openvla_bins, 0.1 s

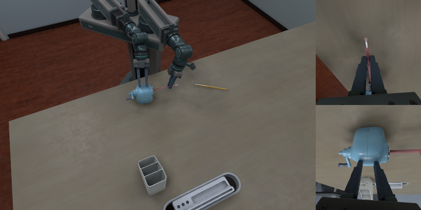R -79 -108 1125, 5 94 34, 100 -6 3, 26. L 67 -109 1171, -23 59 77, 24 81 -54, 7. Camera 958, 0 -58 -81

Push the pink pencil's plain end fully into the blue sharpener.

128 128 128 128 128 128 83 126 128 128 128 128 128 0
